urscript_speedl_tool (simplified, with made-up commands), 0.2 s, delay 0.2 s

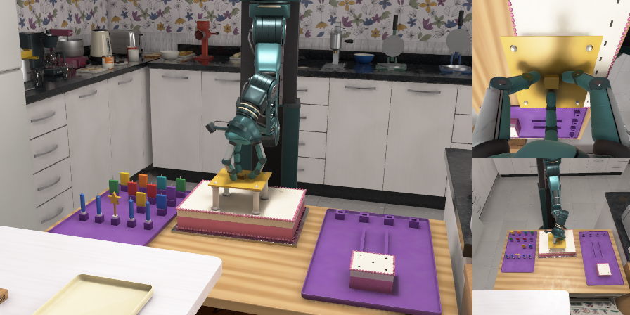R 20 496 1478, -2 100 0, 70 2 71, 41, tips 0 -30 152, 26 15 152, -23 13 151. Base. Camera 653, 0 29 96, 100 -1 0

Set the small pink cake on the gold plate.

speedl(in_tool([-0.089, -0.007, -0.135, 0.08, -0.06, -0.04]), a=5)
rq_move(85)
set_thumb([0.000, -0.039, 0.007])
set_index([0.015, 0.010, 0.006])
set_middle([-0.012, 0.004, 0.012])
set_base([0.000, 0.000, 0.00])
